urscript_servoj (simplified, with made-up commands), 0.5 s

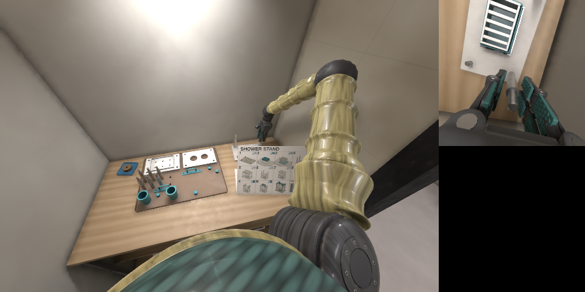R joints 127 58 -4 74 -38 -44 -85, 634 -827 93, 2 3 -100, 87 -49 0, 33. Torso joints 774. Base. Head -36 43. Camera 118 -63 828, 59 -42 -69, -58 -81 -1
servoj([2.2106, 1.0163, -0.0654, 1.2915, -0.6709, -0.7624, -1.4763])
rq_move(180)
set_torso([0.774])
set_base([0.000, 0.000, 0.0000])
set_head([-0.6216, 0.7536])

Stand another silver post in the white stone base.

servoj([2.3584, 0.9612, -0.1694, 1.3871, -0.6948, -0.7679, -1.4107])
set_head([-0.6196, 0.7530])
